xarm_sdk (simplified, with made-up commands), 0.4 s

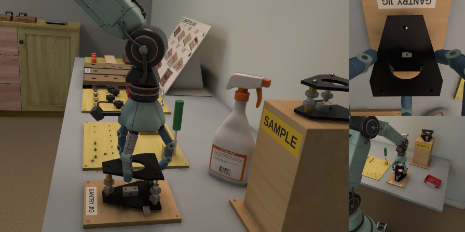R 427 -198 88, 0 0 -100, 66 75 0, 86, tips 0 -52 147, 44 24 146, -43 25 146. Base. Camera 204 -803 440, 41 84 -34, 91 -40 10
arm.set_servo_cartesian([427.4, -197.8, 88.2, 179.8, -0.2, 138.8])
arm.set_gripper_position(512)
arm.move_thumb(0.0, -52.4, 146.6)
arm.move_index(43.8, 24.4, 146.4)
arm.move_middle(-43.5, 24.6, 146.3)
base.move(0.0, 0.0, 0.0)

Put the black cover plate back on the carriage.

arm.set_servo_cartesian([428.9, -197.6, 79.2, 179.8, -0.2, 138.8])
arm.set_gripper_position(423)
arm.move_thumb(0.0, -31.4, 143.6)
arm.move_index(17.7, 8.7, 140.4)
arm.move_middle(-18.4, 9.8, 140.4)
base.move(0.0, 0.2, 0.0)
